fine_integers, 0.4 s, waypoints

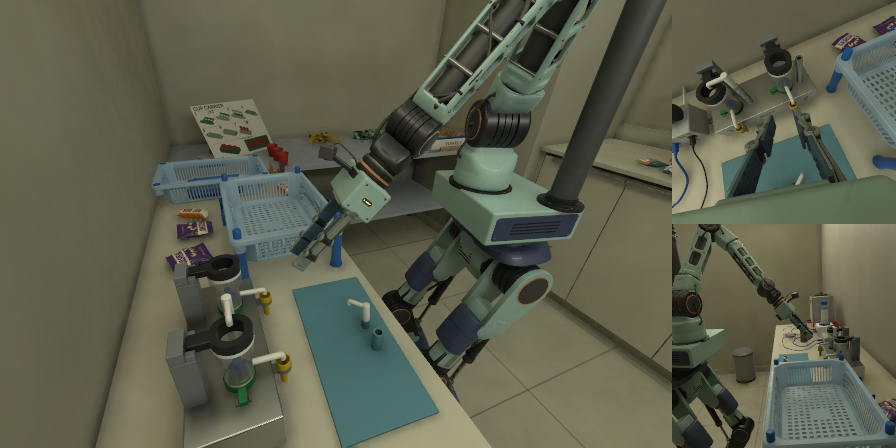R 493 197 194, 64 2 -77, 5 -100 2, 33. Base. Camera 515 655 509, -15 -86 -49, -99 16 3
49348,19690,19387,29513,759,10729,3287,0,0,0

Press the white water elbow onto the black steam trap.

42545,21840,17146,27427,-6088,9683,3290,-8,13,0
